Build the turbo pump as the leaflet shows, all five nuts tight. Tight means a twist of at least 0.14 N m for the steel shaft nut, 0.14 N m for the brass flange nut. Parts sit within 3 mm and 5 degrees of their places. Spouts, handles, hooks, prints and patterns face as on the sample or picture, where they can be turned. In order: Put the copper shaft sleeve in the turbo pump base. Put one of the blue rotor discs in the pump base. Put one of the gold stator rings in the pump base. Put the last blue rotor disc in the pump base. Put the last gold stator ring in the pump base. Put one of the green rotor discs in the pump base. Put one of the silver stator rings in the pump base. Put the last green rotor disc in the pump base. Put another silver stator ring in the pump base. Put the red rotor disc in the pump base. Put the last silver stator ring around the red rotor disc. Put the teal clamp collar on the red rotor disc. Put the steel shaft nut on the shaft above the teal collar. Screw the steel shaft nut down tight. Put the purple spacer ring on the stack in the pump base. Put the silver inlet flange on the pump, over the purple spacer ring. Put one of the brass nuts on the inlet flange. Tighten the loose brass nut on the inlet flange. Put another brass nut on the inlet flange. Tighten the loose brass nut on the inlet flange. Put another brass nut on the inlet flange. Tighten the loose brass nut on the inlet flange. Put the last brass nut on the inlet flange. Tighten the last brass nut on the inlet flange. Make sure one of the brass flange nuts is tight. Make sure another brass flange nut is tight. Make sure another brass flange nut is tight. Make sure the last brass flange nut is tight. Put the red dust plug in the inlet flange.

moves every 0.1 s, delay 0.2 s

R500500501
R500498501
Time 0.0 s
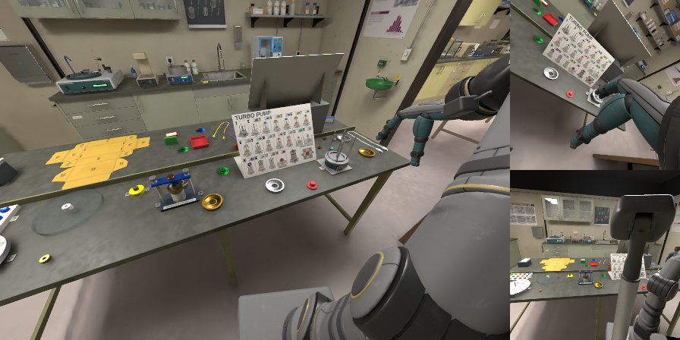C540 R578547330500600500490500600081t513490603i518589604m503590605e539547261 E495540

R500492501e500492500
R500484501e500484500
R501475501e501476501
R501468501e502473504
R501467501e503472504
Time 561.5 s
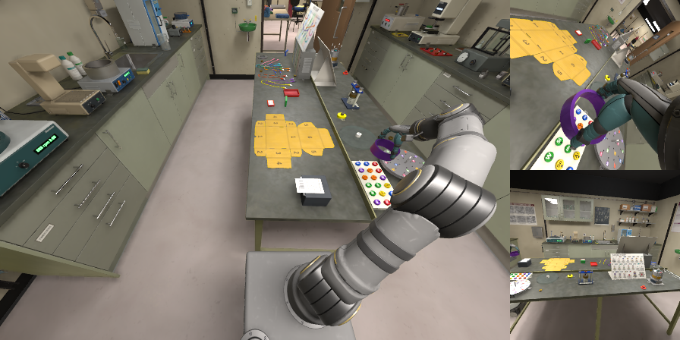C550 R622604370500600503500497600081t512489603i517582605m503583606e569555286 E500550

B500441500
B500437500
B500433500
B500429501
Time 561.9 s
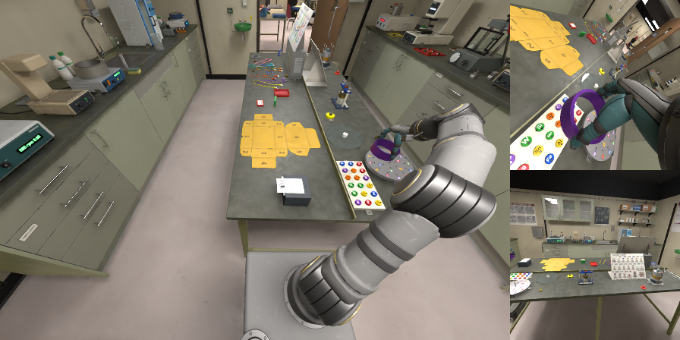C550 R622604370500600503500497600081t512489603i517582605m503583606e568555286 E500550

B500426501
B500424501
B500422501
B500421501
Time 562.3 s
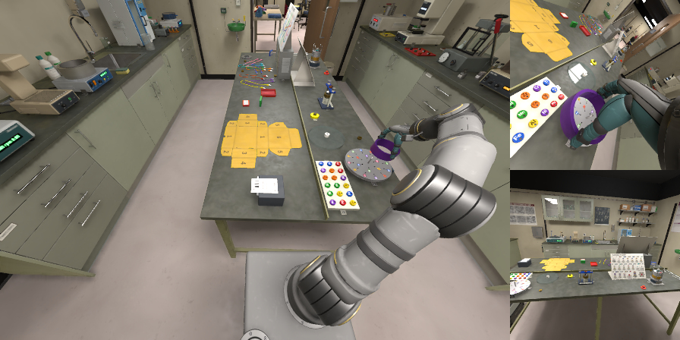C550 R622604370500600503500497600081t512489603i517582605m503583606e567555286 E500550

B500420501
B500421500
B500422500
B500424501
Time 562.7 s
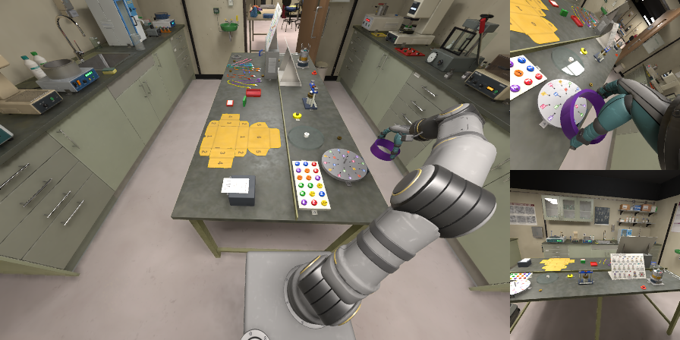C550 R622604370499600503500497600081t512489603i517582605m503583606e567556286 E500550

B501425501
B501428501
B500431500
B499436501
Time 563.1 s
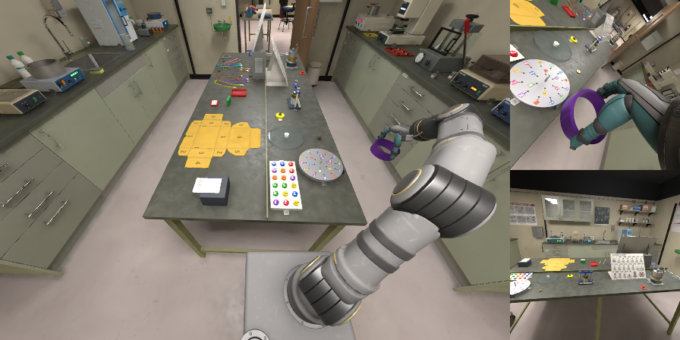C550 R622604370499600503500497600081t512489603i517582605m503583606e567556286 E500550

B500440500
B500445501
B500449500
B500455501
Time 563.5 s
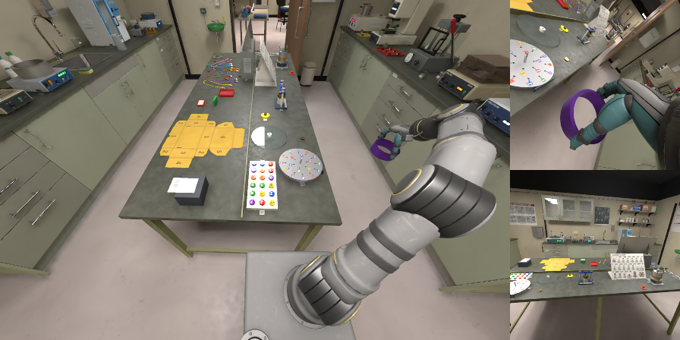C550 R622604370499600503500497600081t512489603i517582605m503583606e568556286 E500550

B500462500
B500469500
B500475500
B500481500
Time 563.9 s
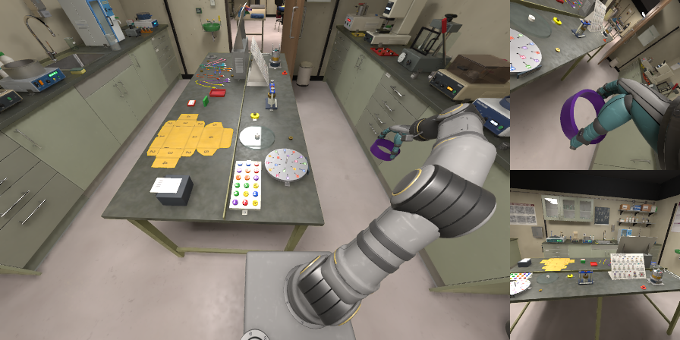C550 R622604370499600503500497600081t512489603i517582605m503583606e569556286 E500550

B500488500
B500495501
B500497504
B500493510
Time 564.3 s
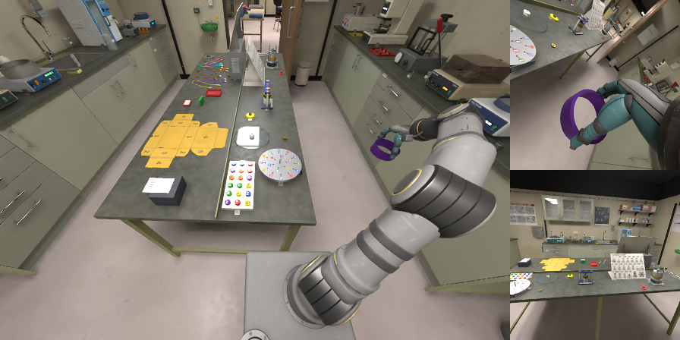C550 R622604370499600503500497600081t512489603i517582605m503583606e570556286 E500550

B500486518
B501480525
B501474532
B501469539
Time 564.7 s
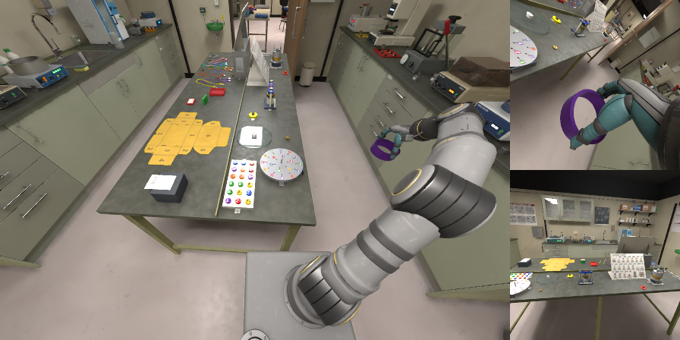C550 R622604370500600503500497600081t512489603i517582605m503583606e571555286 E500550

B501464547
B502459553
B503454559
B503450564
